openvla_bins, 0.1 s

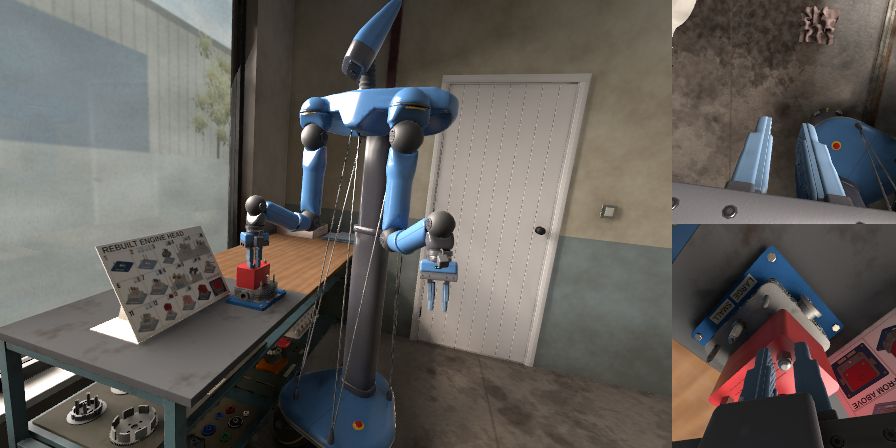R -310 152 1196, -8 98 16, -78 4 -63, 20. L 278 223 862, -3 100 0, -92 -3 39, 24. Base. Camera 527, 8 -98 -17

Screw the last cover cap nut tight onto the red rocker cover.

128 128 128 131 87 121 55 128 128 128 128 128 128 66 128 128 128
